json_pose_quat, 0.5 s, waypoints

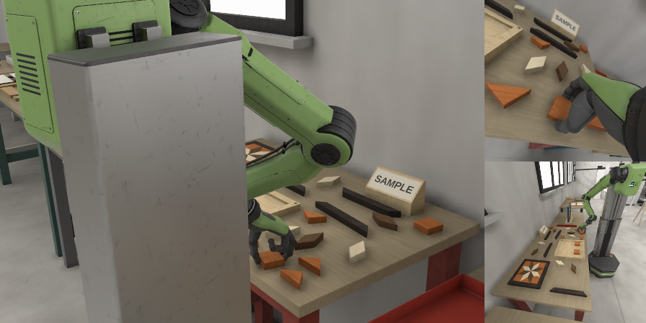R 109 -440 19, 4 -2 -100, -43 -90 0, 47, tips 15 16 124, 24 79 125, 6 79 125, -10 40 63. Base. Camera -685 408 683, 67 -65 -34, -70 -71 -4
{"arm": {"position": [0.109, -0.440, 0.019], "rotation": [0.006, 0.975, -0.221, 0.022], "gripper": 0.047, "thumb": [0.015, 0.016, 0.124], "index": [0.024, 0.079, 0.125], "middle": [0.006, 0.079, 0.125], "ring": [-0.010, 0.040, 0.063]}, "base": [0.000, 0.000, 0.000]}

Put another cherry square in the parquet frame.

{"arm": {"position": [0.109, -0.440, 0.030], "rotation": [0.015, 0.975, -0.221, 0.026], "gripper": 0.033, "thumb": [0.016, 0.027, 0.123], "index": [0.023, 0.073, 0.125], "middle": [0.006, 0.071, 0.124], "ring": [-0.010, 0.041, 0.057]}}
